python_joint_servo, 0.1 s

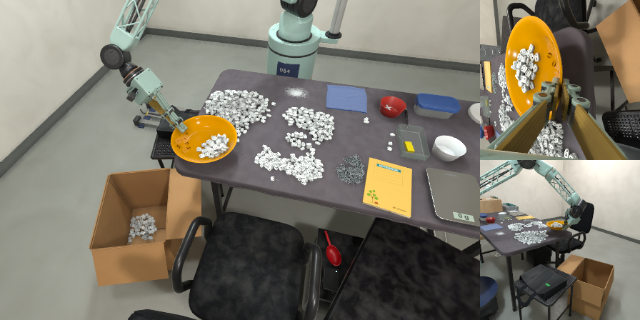R joints 38 57 78 43 72 -46, 828 -347 815, 18 67 -72, -19 -69 -70, 5. Torso joints 8. Base. Camera 1520 100 1561, -61 -18 -77, -26 97 -2
arm.servo_j([0.663, 0.989, 1.361, 0.743, 1.255, -0.806])
arm.gripper.move(0.005)
torso.move(0.008)
base.move(0.000, 0.000, 0.000)

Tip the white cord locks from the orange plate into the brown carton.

arm.servo_j([0.666, 0.985, 1.353, 0.748, 1.278, -0.803])
arm.gripper.move(0.000)
